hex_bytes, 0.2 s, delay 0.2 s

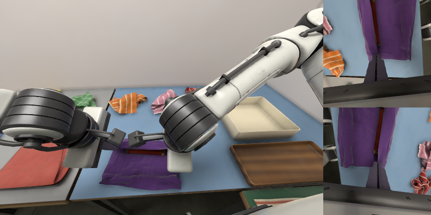R 39 364 199, 1 93 36, 3 -36 93, 2. L -161 359 205, 1 94 35, -4 35 -94, 2. Base. Head -15 42. Camera 427, 0 67 74, 100 0 0

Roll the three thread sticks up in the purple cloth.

7FC7A487F7D87FE7FFF9380E87689B82580D7F9F96800800800800800
